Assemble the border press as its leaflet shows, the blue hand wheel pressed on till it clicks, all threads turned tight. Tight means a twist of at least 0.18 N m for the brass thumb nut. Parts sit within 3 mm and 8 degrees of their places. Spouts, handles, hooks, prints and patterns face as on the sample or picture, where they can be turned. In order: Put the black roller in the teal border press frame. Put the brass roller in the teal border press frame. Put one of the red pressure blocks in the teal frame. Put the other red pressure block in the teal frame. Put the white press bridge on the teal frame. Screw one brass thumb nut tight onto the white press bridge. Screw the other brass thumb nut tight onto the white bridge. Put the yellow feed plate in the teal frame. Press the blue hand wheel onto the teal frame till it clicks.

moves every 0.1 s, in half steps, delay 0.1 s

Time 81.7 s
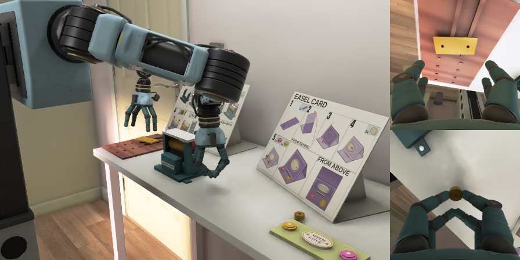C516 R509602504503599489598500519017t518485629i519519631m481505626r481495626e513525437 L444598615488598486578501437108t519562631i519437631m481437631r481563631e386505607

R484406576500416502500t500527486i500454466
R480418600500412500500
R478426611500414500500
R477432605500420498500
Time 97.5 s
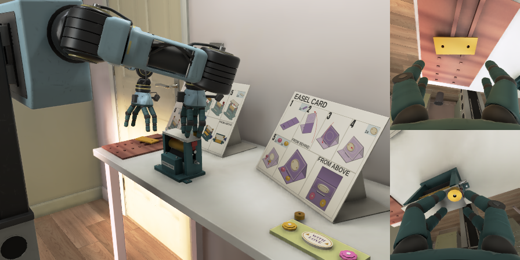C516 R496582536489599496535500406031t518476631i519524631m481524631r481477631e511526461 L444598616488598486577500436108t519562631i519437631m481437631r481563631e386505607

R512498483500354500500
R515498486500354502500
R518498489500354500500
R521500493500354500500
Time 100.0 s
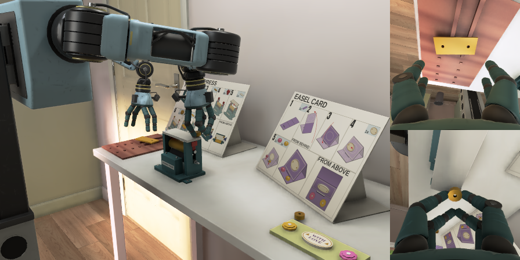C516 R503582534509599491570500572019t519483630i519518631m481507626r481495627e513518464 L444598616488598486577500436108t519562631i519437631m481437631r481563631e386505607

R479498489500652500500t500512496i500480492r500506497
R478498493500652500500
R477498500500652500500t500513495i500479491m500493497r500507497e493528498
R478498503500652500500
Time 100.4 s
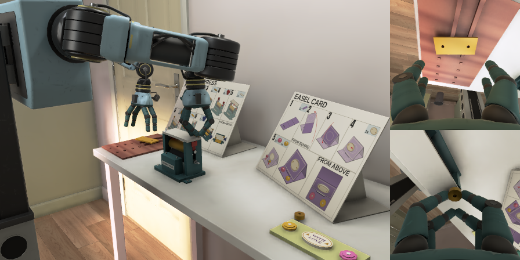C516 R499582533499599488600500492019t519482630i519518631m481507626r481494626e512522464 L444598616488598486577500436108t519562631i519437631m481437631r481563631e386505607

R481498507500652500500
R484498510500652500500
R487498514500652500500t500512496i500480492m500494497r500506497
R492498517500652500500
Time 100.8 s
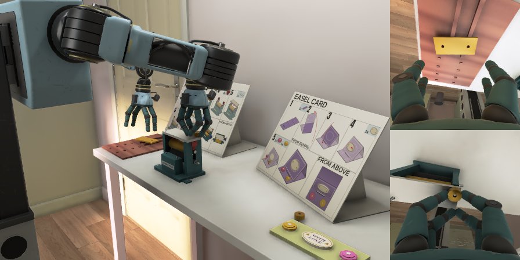C516 R496582534491599492566500425019t519482630i519517631m481506626r481494627e511525462 L444598616488598486577500436108t519562631i519437631m481437631r481563631e386505607

R496498517500652500500
R501498518500652500500
R504498517498652500500i500482493m500495498r500505498
R508498516500652500500t500511496m500496498
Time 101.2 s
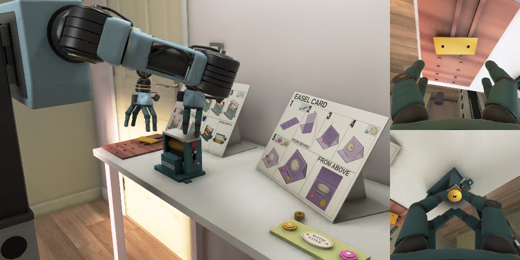C516 R495582538488599502485500401019t518482630i519517631m481506626r481494627e511528460 L444598616488598486577500436108t519562631i519437631m481437631r481563631e386505607

R514498513500652500500r500504498
R517498510500652498500i500483493
R518498506500652500500m500497498
R519498501500650500500t500510496r500504498
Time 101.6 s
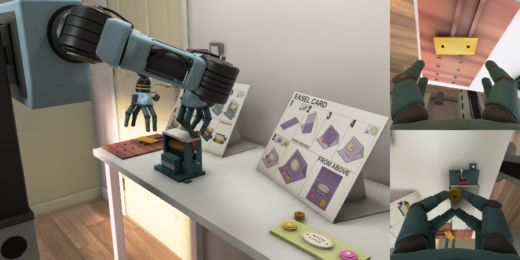C516 R498582541493599510415500448019t518482630i519518631m481507627r481494627e510531459 L444598616488598486577500436108t519562631i519437631m481437631r481563631e386505607

R522498497500652500500
R521498493500652500500
R519498487500650500500t500511496i500482492m500495498r500505497
R515498486500636498500i500480492m500494498r500506497
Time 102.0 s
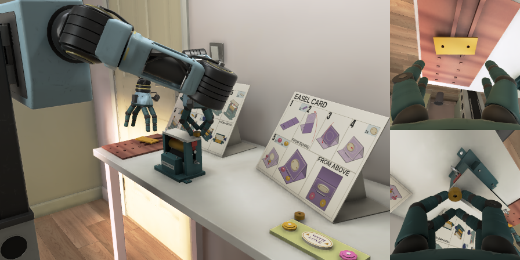C516 R502582541505599511409499542019t518483630i519518631m481507626r481494627e508535459 L444598616488598486577500436108t519562631i519437631m481437631r481563631e386505607

R511498485500618498500t501512496i500480491m500494497
R507498488500578500500
R504498491500542500500
hold
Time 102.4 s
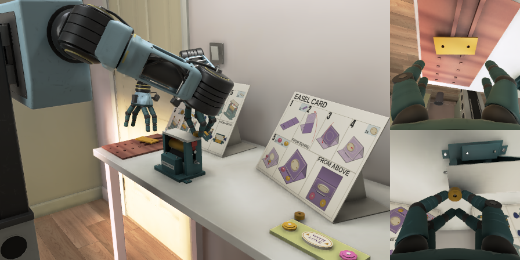C516 R504582540511599506451500587019t519483630i519518631m481507626r481495626e506537460 L444598616488598486577500436108t519562631i519437631m481437631r481563631e386505607

hold
Rt500511496i500481492m500495498r500505498
hold
R500498498500494500500t500505498i500490497m500498499r500502499
R498498499500484500500t500501500i500499500m500500499r500500499
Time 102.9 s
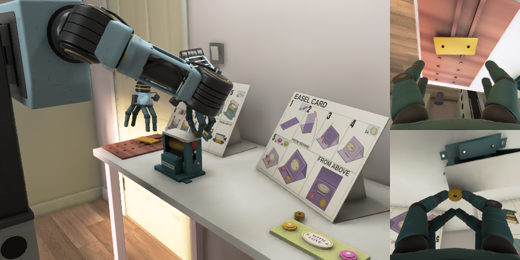C516 R504582539511599506454500589019t519483630i519518631m481507626r481494627e506537460 L444598616488598486577500436108t519562631i519437631m481437631r481563631e386505607

R494498501500456500500t500498500i500502500m500502500r500498500
R491498506500416500500t500496500i500504500m500504500r500496500
R487498507500382500500t500496500i500504500m500504501r500496501
R484498508500364500500
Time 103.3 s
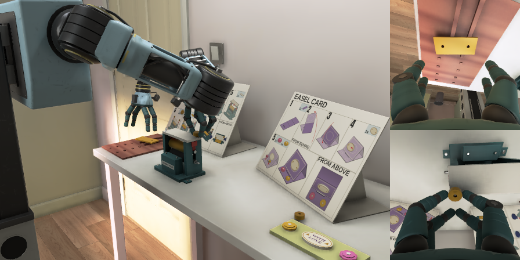C516 R503582540509599508430500571026t519479630i519521631m481510626r481492627e508536460 L444598616488598486577500436108t519562631i519437631m481437631r481563631e386505607

R481498505500358502500m500508502r500491502
R478498501500354502500m500510503r500489503
R479498497500354502500t500499501m500509503r500489503
R480498493500354500500m500507502
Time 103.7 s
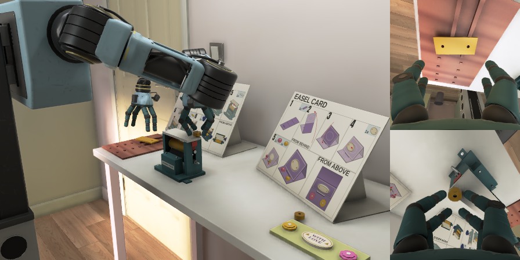C516 R500582542499599512400500497030t519477631i519524631m481518629r481483629e509532459 L444598616488598486577500436108t519562631i519437631m481437631r481563631e386505607

R483498488502354500500r500496501
R483500484502354500500m500503501r500497501
R485498481500354502500
R489500480500354500500
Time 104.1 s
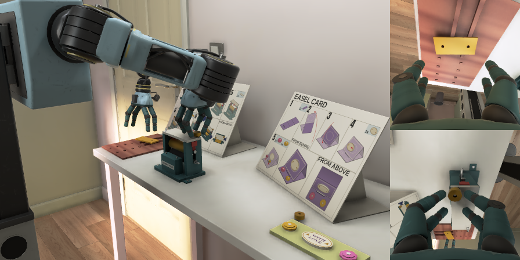C516 R497582540491599508436500424031t519477631i519524631m481523631r481477631e511529459 L444598616488598486577500436108t519562631i519437631m481437631r481563631e386505607

R493498479500354500500
R499498478500354500500
R502498477500354502500
R507498478500354502500
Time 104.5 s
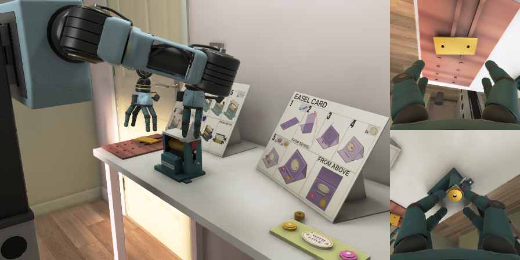C516 R495582537489599499504500400031t519477631i519524631m481524631r481477631e511527461 L444598616488598486577500436108t519562631i519437631m481437631r481563631e386505607

R509498479500354500500
R512498483500354500500
R515498486500354500500
R518500489500356500500
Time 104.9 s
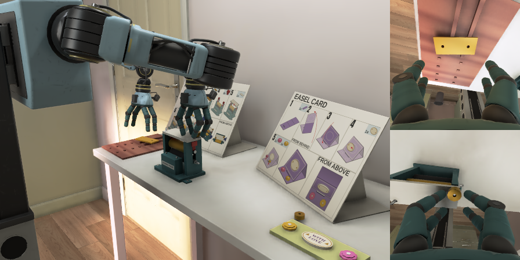C516 R497582534494599490583500445031t519477631i519524631m481524631r481476631e512523463 L444598616488598486577500436108t519562631i519437631m481437631r481563631e386505607

R519500493500356500500
R520500497500354500500
R521498503500354500500
R518498506500354500500
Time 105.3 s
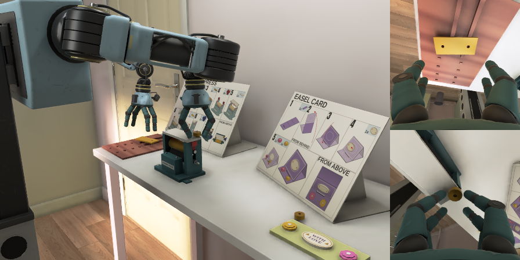C516 R501582533504599488597499525031t519477631i519524631m481524631r481476631e512519464 L444598616488598486577500436108t519562631i519437631m481437631r481563631e386505607

R515498511500354500500t500506500i500494500m500495500r500505500
R512498514500354500500
R510498514500362500500t500506500i500494500r500505500
R506498515500376500500t499502500i500498500m500499500r500501500
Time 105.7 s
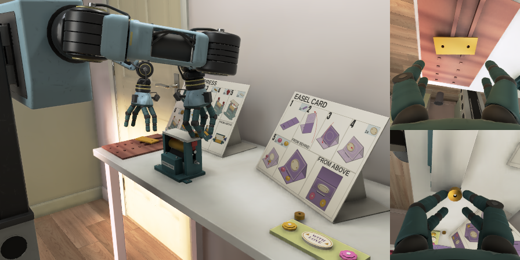C516 R503582535511599493555500584023t519481632i519520631m481521631r481479631e513517464 L444598616488598486577500436108t519562631i519437631m481437631r481563631e386505607

R502500510500406500500t499508497i500489496m500490497r500510497
R501500506500444500500t500514494i500479491m500481492r500519492
Rt500515493i500477490m500480491r500520491
R500498498t500513495i500480492m500490495r500511495
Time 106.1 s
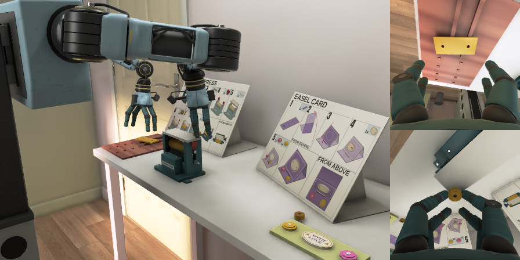C516 R504582537512599500497500600019t519483631i519518631m481508627r481493627e513515463 L444598616488598486577500436108t519562631i519437631m481437631r481563631e386505607

Rt500511496i500483493m500498499r500502499
Rt500510497i500484494m500499500r500501500
R499498496500506500500t500509497i500485494m500499500
R500498492500532500500i500486495m500499500r500501500
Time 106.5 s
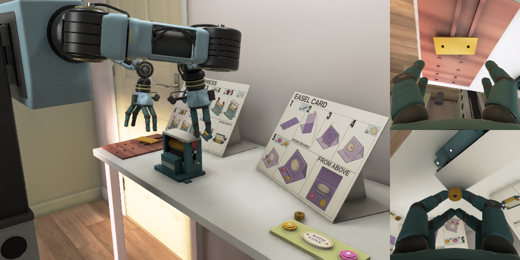C516 R504582537512599501496500600019t519483631i519518631m481507627r481493627e513515463 L444598616488598486577500436108t519562631i519437631m481437631r481563631e386505607

R499498488500566500500t500509497i500487495m500500501r500500499
R496498483500604500500t500508497r500499500
R493498479500630500500i500488495m500501500
R489498480500644500500
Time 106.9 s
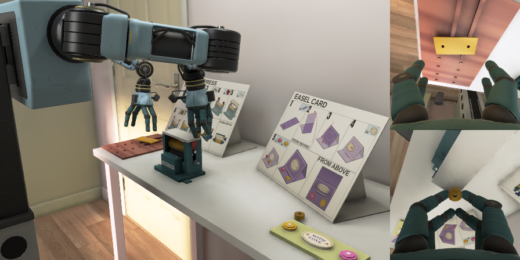C516 R504582536512599496535500594019t519482631i519518631m481508628r481492627e513516463 L444598616488598486577500436108t519562631i519437631m481437631r481563631e386505607

R485498481500650500500i500488496
R480498486500652500500t500509497i500486495m500499499r500501500
R479498489500652500500t500510496i500485494m500497499r500503499
R478498493500652500500t500511496i500484494m500496499r500504499
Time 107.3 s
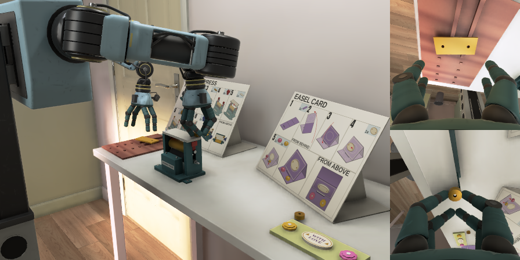C516 R501582533503599488597500525019t519483631i519518631m481508627r481493627e512520464 L444598616488598486577500436108t519562631i519437631m481437631r481563631e386505607

R479498499500652500500e493528498
R478498503500652498500m500497499
R481498507500652500500r500502499
R484498510500652500500t500510497i500485494m500498499r500501499
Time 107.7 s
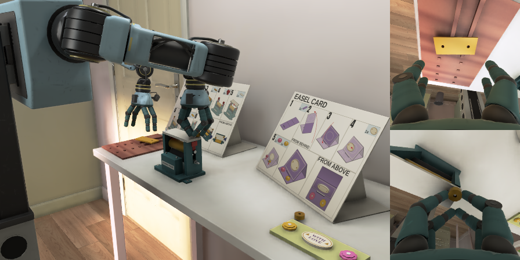C516 R497582534493599490581500441019t519483631i519518631m481507627r481494627e511524463 L444598616488598486577500436108t519562631i519437631m481437631r481563631e386505607

R487498514500652500500t500509497m500499499
R492498517500652500500i500486495
R496498517500652500500r500501500
R501498518500652500500
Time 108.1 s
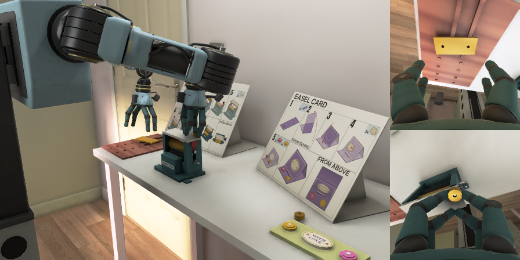C516 R495582537488599499507500400019t519482631i519518631m481507627r481493627e511527461 L444598616488598486577500436108t519562631i519437631m481437631r481563631e386505607

R504498517500652500500
R510498516500652500500
R514498513500650500500
R517498510500652500500
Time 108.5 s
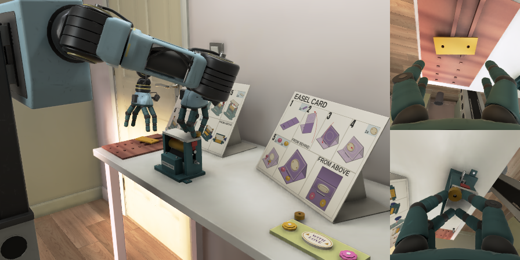C516 R497582541491599509428500431019t519483631i519518631m481507627r481493627e510530459 L444598616488598486577500436108t519562631i519437631m481437631r481563631e386505607

R518498506500652500500
R519498501500652500500
R520498497500652500500
R521498493500652500500t500508497i499486495m500500501r500500499
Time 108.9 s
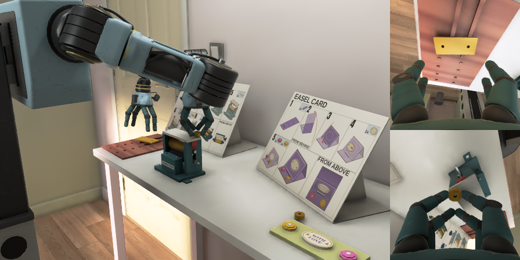C516 R500582542500599512400500500019t519483631i519518631m481507627r481493627e509532459 L444598616488598486577500436108t519562631i519437631m481437631r481563631e386505607

R517498487500650500500
R515498486500636500500
R511498485500618500500t500509497i499485495m500499499r500501500
R507498488500578500500
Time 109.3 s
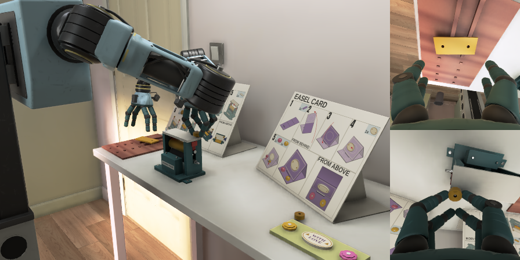C516 R503582540509599509433499574019t519483631i519518631m481508628r481493627e507536459 L444598616488598486577500436108t519562631i519437631m481437631r481563631e386505607

hold
R501498496498514499500
hold
hold
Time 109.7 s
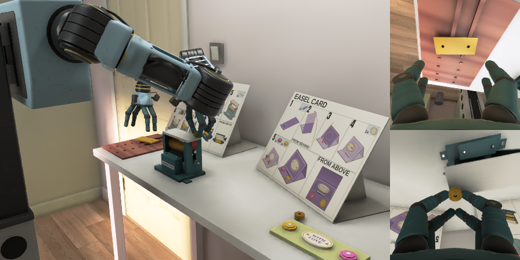C516 R504582539511599505454500589019t519483631i519518631m481507627r481493627e506537460 L444598616488598486577500436108t519562631i519437631m481437631r481563631e386505607

hold
R500498498500488500500t500504499i499492498
R498498500502472500500t500499500i500499500m500500501r500499500
R493498504500434502500t500498500i500502500m500502500r500498500
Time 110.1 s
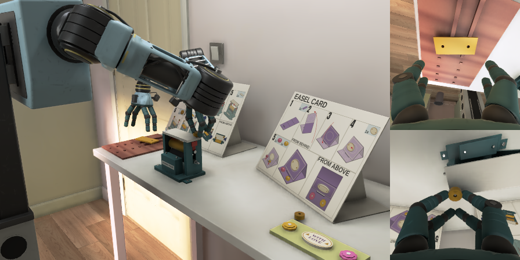C516 R504582540511599506451500587020t519482631i519519631m481508627r481493627e506537461 L444598616488598486577500436108t519562631i519437631m481437631r481563631e386505607

R489498507500396502500t500496500i500504500m500504501r500496501
R485498508500368500500t500495500i500505500m500509502r500491502
R481498507502356500500i500504500m500511503r500489503
R478498503500354500500t500498500i500502499m500511502r500489502
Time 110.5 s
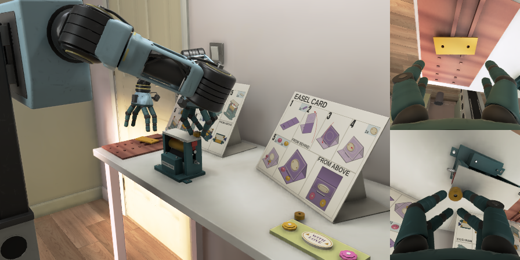C516 R501582541505599511407500536031t519477631i519524632m481515629r481485629e508534459 L444598616488598486577500436108t519562631i519437631m481437631r481563631e386505607

R477498500500352500500m500508502r500492502
R480498493500352500500m500505501
R481498490500352502500m500503501r500497501
R482500486500352502500
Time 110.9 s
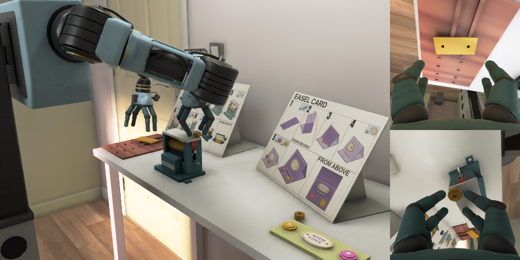C516 R498582541496599511407500464032t519476631i519524631m481522631r481478631e510531459 L444598616488598486577500436108t519562631i519437631m481437631r481563631e386505607

R483498484500352502500
R486498479500352500500
R492498477502352500500
R496498476500352500500r500499500
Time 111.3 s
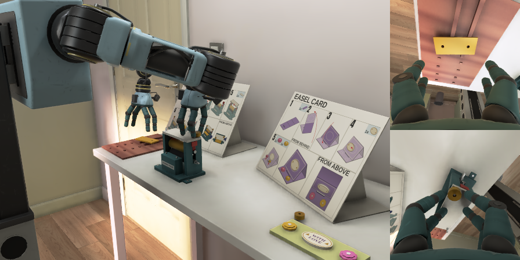C516 R495582538489599502476500403032t519476631i519524631m481523631r481477631e511528460 L444598616488598486577500436108t519562631i519437631m481437631r481563631e386505607

R502498477500352502500
R505498478500352502500
R509500479500352502500
R512500483500352500500
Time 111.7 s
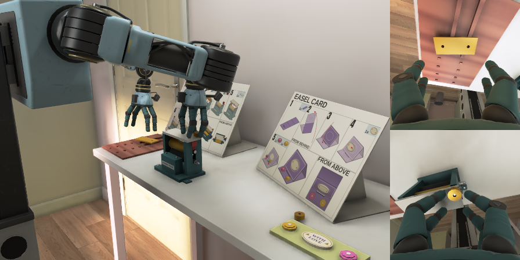C516 R496582535490599493558500418032t519476631i519524631m481523631r481476631e511525462 L444598616488598486577500436108t519562631i519437631m481437631r481563631e386505607

R517498485500350500500
R518498489500350500500
R520498491500352500500t500506500i500495500m500494500r500506500
R520498497500352500500t500512500i500489500m500489500r500512500
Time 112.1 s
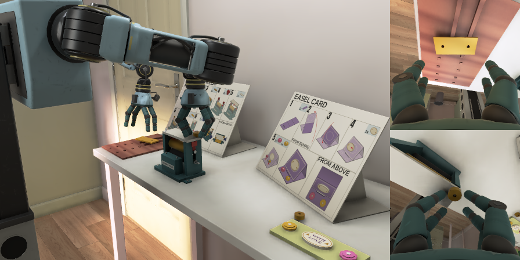C516 R499582533499599488600500491030t519477631i519523631m481522631r481477631e512521464 L444598616488598486577500436108t519562631i519437631m481437631r481563631e386505607

R521498501500354500500t500510500
R517500504500366500500t499500500i500496500m500495500r500505500
R514500505500386500500t500507497i500491497m500493497r500507497
R509500504500424500500t500519491i500474488m500478488r500521488
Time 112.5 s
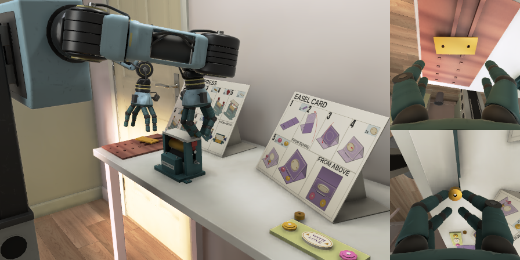C516 R503582534508599491577500564021t519482632i519519631m481513631r481487630e513518464 L443598616488598486577500436108t519562631i519437631m481437631r481563631e386505607

R504500501t500528485i500462477m500466477r500533478
Rt500530484i500460473m500470478r500530478
Ri500459472m500471478r500529479
Rt500530484i500458471r500529478
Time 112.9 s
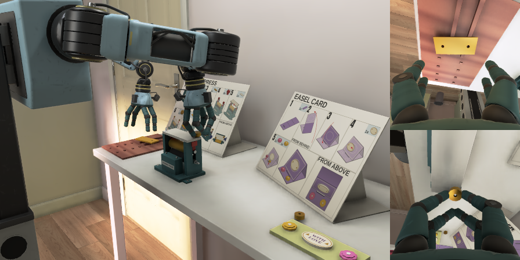C516 R503582534510599492565500576017t519484630i519517631m481505627r481495627e513517464 L444598616488598486577500436108t519562631i519437631m481437631r481563631e386505607

Rt500530483m500470477
R499498496500516500500
R496498493500544500500
R492498492500572500500
R489498490500588500500
R487498491500590500500
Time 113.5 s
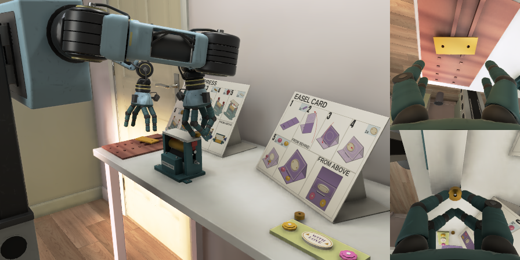C516 R502582534508599490578500563017t519484630i519517631m481505627r481495627e512518464 L444598616488598486577500436108t519562631i519437631m481437631r481563631e386505607

R490498492500584500500
R490498494500576500500
R491498496502572500500
R491498496502570500500
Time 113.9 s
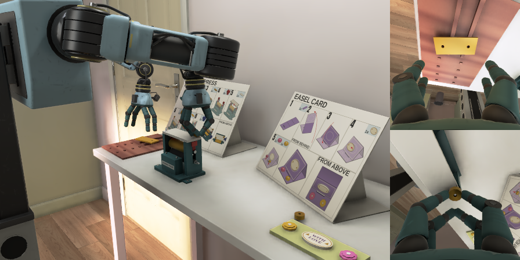C516 R500582533502599487599500513017t519484630i519517631m481505627r481495627e512520464 L443598616488598486577500436108t519562631i519437631m481437631r481563631e386505607

R491498496500568500500
R491498498500568500500
R492498500500568500500
R492498500500570500500
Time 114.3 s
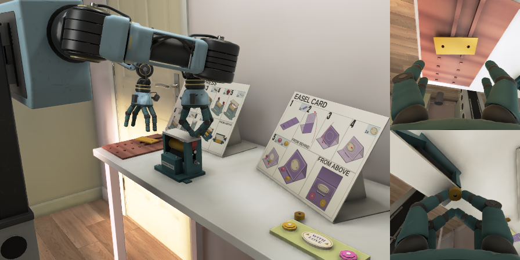C516 R499582533498599488598500479017t519484630i519517631m481505627r481495627e512521464 L444598616488598486577500436108t519562631i519437631m481437631r481563631e386505607

R492498500500570500500
R492498502500570500500
R492498502502568500500
R492498502502568500500t499530484i500458470
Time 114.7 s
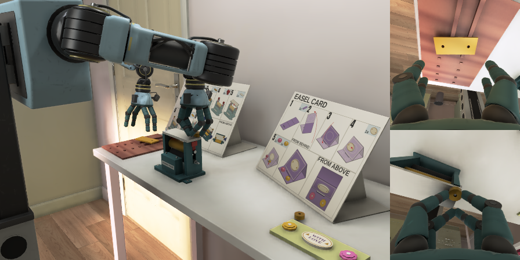C516 R497582534493599490579499438017t519484630i519517631m481505627r481495627e511523463 L444598616488598486577500436108t519562631i519437631m481437631r481563631e386505607

R493498504500568500500
R495498503500568500500
R495498503500568500500
R495498503502568500500
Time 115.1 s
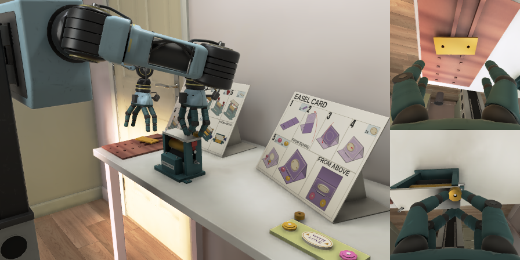C516 R496582535490599493553499416017t518484630i519517631m481505627r481495627e511524463 L444598616488598486577500436108t519562631i519437631m481437631r481563631e386505607

R495498505500570500500e497516495
R497498505500570500500
R497498505500568500500
R499498504500568500500
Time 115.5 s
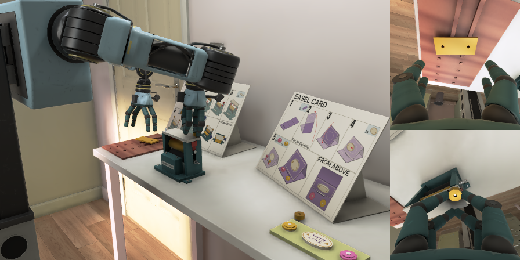C516 R495582537488599498512499401017t518484630i519517631m481505627r481495627e511527461 L444598616488598486577500436108t519562631i519437631m481437631r481563631e386505607

R499498504500568500500
R500498506500568500500
R501498506500568500500
R501498506500568500500
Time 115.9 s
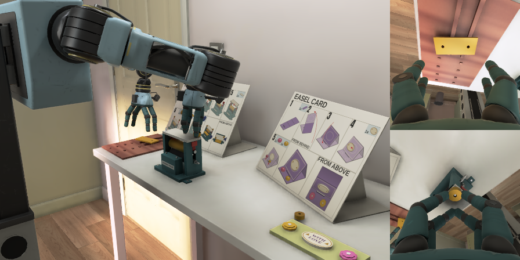C516 R496582539488599503473499404017t518484630i519517631m481505627r481495627e511528460 L444598616488598486577500436108t519562631i519437631m481437631r481563631e386505607

R503498505500570500500
R503498505500570498500
R505498503500568498500
R505498503502568500500
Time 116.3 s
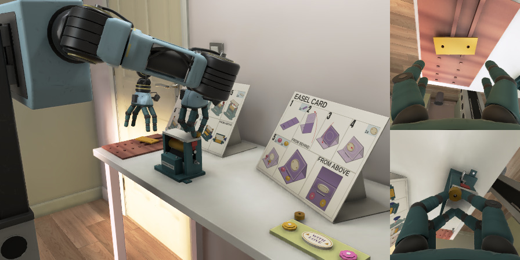C516 R496582540490599507437499422017t518484630i519517631m481505627r481495627e510530460 L444598616488598486577500436108t519562631i519437631m481437631r481563631e386505607

R505498503502568500500
R507498502500568500500
R506498500500568500500
R506498500500568500500t501529484i499458469
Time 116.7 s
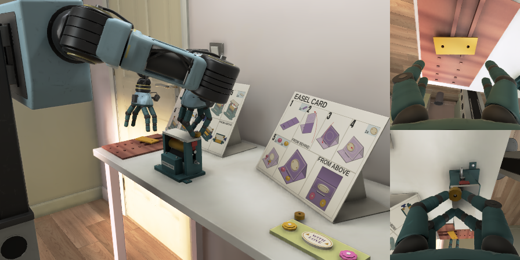C516 R498582541494599511412500452017t518484630i519517631m481505627r481495627e510531459 L444598616488598486577500436108t519562631i519437631m481437631r481563631e386505607

R508498500500568500500
R508498498500568500500
R508498498500568498500i499457469r500530477
R508498498500568498500
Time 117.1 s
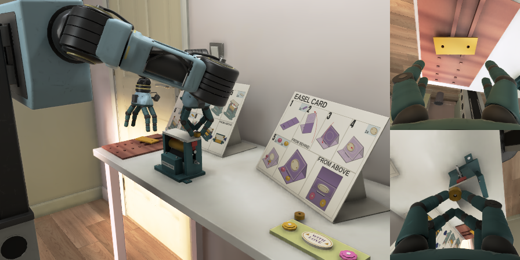C516 R499582542498599512401499485017t519484630i519517630m481505627r481495627e510532459 L444598616488598486577500436108t519562631i519437631m481437631r481563631e386505607

R509498496500568500500i499457469
R509498496500570500500i499458469
R509498494500570500500i499457469
R509498494500568500500i499457469
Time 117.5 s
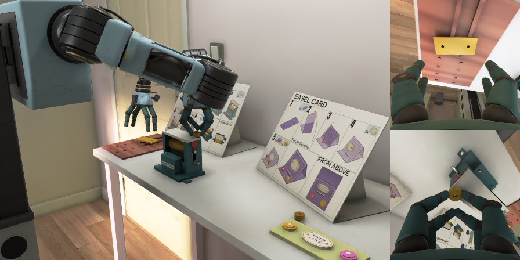C516 R501582542503599512404500529017t519484630i519517630m481505627r481495627e509534459 L444598616488598486577500436108t519562631i519437631m481437631r481563631e386505607

R508498492500568500500i499457469
R508498492500568500500i499457468
R506498490500568500500i499457468
R504498491500556498500i499457468
